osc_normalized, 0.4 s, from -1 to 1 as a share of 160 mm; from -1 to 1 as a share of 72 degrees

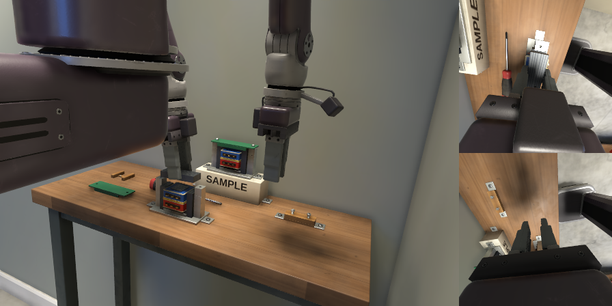R 386 -255 145, 0 0 -100, -100 0 0, 24. L 397 -42 99, -1 -18 -98, -100 0 1, 32. Base. Camera -141 -394 323, 88 39 -27, 42 -90 7

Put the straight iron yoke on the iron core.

[0.000, 0.000, 0.000, 0.000, 0.000, 0.000, 0.49, -0.006, -0.007, -0.056, 0.000, 0.000, 0.000, 0.54, 0.000, 0.000, 0.000]
